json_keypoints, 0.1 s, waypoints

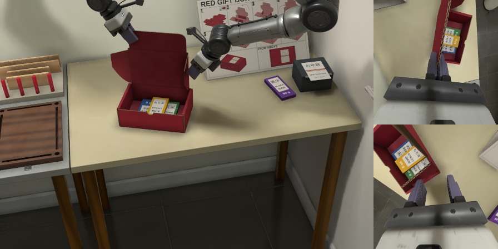R 162 -116 176, 24 48 -85, 89 -45 0, 48. L 196 108 267, -2 -53 -85, -100 5 0, 3. Base. Camera -1354 -324 1216, 76 13 -64, 14 -99 -3
{"right": {"points": [133.1, -173.4, 277.7, 131.4, -100.9, 176.3, 191.8, -131.3, 176.0]}, "left": {"points": [199.0, 170.9, 369.3, 185.0, 108.2, 267.3, 207.5, 107.1, 267.4]}, "base": [0.0, 0.0, 0.000]}

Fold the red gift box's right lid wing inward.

{"right": {"points": [173.2, -159.2, 268.6, 141.3, -84.2, 174.2, 209.3, -86.5, 173.9]}, "left": {"points": [198.7, 170.3, 369.9, 186.5, 107.4, 267.9, 206.6, 106.6, 267.9]}, "base": [0.0, 0.1, 0.000]}
